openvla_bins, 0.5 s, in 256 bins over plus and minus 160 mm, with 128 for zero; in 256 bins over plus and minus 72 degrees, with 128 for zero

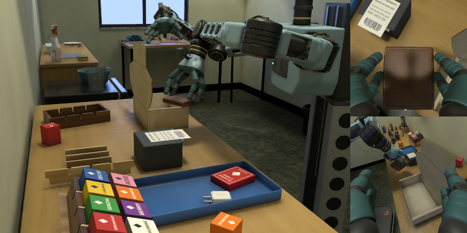R -45 -322 1436, 3 58 -81, -99 12 4, 112, tips 19 -66 131, 19 66 131, -19 66 131, -19 -66 131. L 20 -69 1164, -36 93 -11, -73 -20 65, 82, tips 19 49 131, 19 -49 131, -19 -51 131, -19 51 131. Base. Camera 1234, 1 -95 -30

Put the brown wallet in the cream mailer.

128 128 128 128 128 128 255 128 128 128 128 128 128 128 128 128 128 128 128 81 106 214 128 158 138 188 128 128 128 128 128 128 128 130 127 128 126 128 128 128 128
